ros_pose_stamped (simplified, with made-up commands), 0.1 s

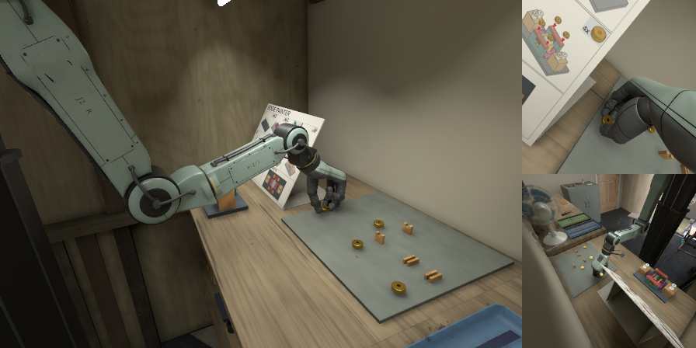R 611 261 858, 0 0 -100, 92 39 0, 15, tips 19 38 148, 31 71 150, 8 73 149, -13 49 74. Base. Camera 383 -501 1277, 6 93 -37, 99 -9 -7
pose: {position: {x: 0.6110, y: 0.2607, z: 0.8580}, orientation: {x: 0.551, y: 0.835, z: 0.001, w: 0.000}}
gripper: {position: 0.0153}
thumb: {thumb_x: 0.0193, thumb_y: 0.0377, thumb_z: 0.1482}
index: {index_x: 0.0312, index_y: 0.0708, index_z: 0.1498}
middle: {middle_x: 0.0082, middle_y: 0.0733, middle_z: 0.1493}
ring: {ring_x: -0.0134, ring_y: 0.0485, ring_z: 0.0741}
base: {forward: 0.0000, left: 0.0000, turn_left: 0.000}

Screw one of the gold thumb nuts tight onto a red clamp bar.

pose: {position: {x: 0.6072, y: 0.2599, z: 0.8698}, orientation: {x: 0.551, y: 0.835, z: 0.002, w: 0.001}}
gripper: {position: 0.0004}
thumb: {thumb_x: 0.0205, thumb_y: 0.0529, thumb_z: 0.1438}
index: {index_x: 0.0296, index_y: 0.0637, index_z: 0.1475}
middle: {middle_x: 0.0081, middle_y: 0.0663, middle_z: 0.1465}
ring: {ring_x: -0.0134, ring_y: 0.0495, ring_z: 0.0711}
base: {forward: 0.0000, left: -0.0001, turn_left: 0.000}
